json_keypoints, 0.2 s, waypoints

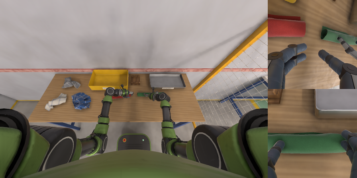R 563 -182 43, 64 0 -77, 7 -100 7, 118, tips 0 -68 145, 12 67 147, -12 67 146. L 516 39 96, 26 -41 -87, 9 -89 45, 24, tips 0 21 145, 12 -20 147, -12 -20 146. Base. Head 0 58. Camera 101 0 881, 53 0 -85, 0 -100 0
{"right": {"points": [485.9, -181.4, 134.7, 558.0, -113.3, 38.1, 568.0, -250.7, 47.4], "thumb": [0.0, -68.1, 145.4], "index": [11.5, 66.9, 146.8], "middle": [-11.5, 67.2, 146.0]}, "left": {"points": [484.8, 88.7, 200.9, 517.7, 19.7, 105.8, 513.8, 58.7, 86.3], "thumb": [0.0, 21.2, 145.4], "index": [11.5, -19.7, 146.6], "middle": [-11.5, -19.7, 146.2]}, "base": [0.0, 0.0, 0.000], "head": [-0.001, 1.014]}

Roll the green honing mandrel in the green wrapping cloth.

{"right": {"points": [481.7, -181.2, 141.2, 553.8, -113.8, 44.4, 563.7, -250.5, 54.1], "thumb": [0.0, -67.8, 145.3], "index": [11.5, 67.3, 146.1], "middle": [-11.5, 67.3, 146.9]}, "left": {"points": [484.9, 88.7, 200.8, 517.8, 19.5, 105.8, 513.9, 58.8, 86.2], "thumb": [0.0, 21.6, 145.2], "index": [11.5, -19.3, 146.5], "middle": [-11.5, -19.8, 146.1]}}
